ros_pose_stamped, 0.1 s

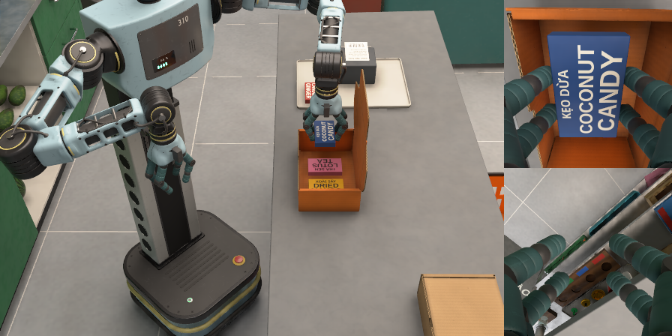R 349 -221 1060, 0 0 -100, 0 100 0, 34, tips 19 -25 131, 19 25 131, -19 25 131, -19 -25 131. L 445 225 982, -1 0 -100, 74 68 -1, 50, tips 19 33 131, 19 -33 131, -19 -33 131, -19 34 131. Base. Camera 1267 -778 2070, -55 48 -68, 70 71 -5
right_pose: {position: {x: 0.3489, y: -0.2215, z: 1.0602}, orientation: {x: 0.001, y: -1.000, z: 0.000, w: 0.001}}
right_gripper: {position: 0.0338}
right_thumb: {thumb_x: 0.0185, thumb_y: -0.0252, thumb_z: 0.1309}
right_index: {index_x: 0.0186, index_y: 0.0247, index_z: 0.1312}
right_middle: {middle_x: -0.0186, middle_y: 0.0245, middle_z: 0.1311}
right_ring: {ring_x: -0.0186, ring_y: -0.0250, ring_z: 0.1311}
left_pose: {position: {x: 0.4450, y: 0.2251, z: 0.9820}, orientation: {x: -0.401, y: -0.916, z: 0.002, w: 0.005}}
left_gripper: {position: 0.0503}
left_thumb: {thumb_x: 0.0185, thumb_y: 0.0333, thumb_z: 0.1308}
left_index: {index_x: 0.0186, index_y: -0.0331, index_z: 0.1310}
left_middle: {middle_x: -0.0186, middle_y: -0.0330, middle_z: 0.1310}
left_ring: {ring_x: -0.0186, ring_y: 0.0335, ring_z: 0.1308}
base: {forward: 0.0000, left: 0.0000, turn_left: 0.000}

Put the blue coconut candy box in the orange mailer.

right_pose: {position: {x: 0.3486, y: -0.2218, z: 1.0602}, orientation: {x: 0.001, y: -1.000, z: -0.001, w: 0.001}}
right_gripper: {position: 0.0340}
right_thumb: {thumb_x: 0.0185, thumb_y: -0.0255, thumb_z: 0.1309}
right_index: {index_x: 0.0186, index_y: 0.0249, index_z: 0.1306}
right_middle: {middle_x: -0.0186, middle_y: 0.0255, middle_z: 0.1305}
right_ring: {ring_x: -0.0186, ring_y: -0.0254, ring_z: 0.1308}
left_pose: {position: {x: 0.4890, y: 0.1840, z: 0.9494}, orientation: {x: -0.403, y: -0.915, z: 0.003, w: 0.000}}
left_gripper: {position: 0.0357}
left_thumb: {thumb_x: 0.0185, thumb_y: 0.0249, thumb_z: 0.1299}
left_index: {index_x: 0.0186, index_y: -0.0197, index_z: 0.1284}
left_middle: {middle_x: -0.0186, middle_y: -0.0196, middle_z: 0.1284}
left_ring: {ring_x: -0.0186, ring_y: 0.0206, ring_z: 0.1282}
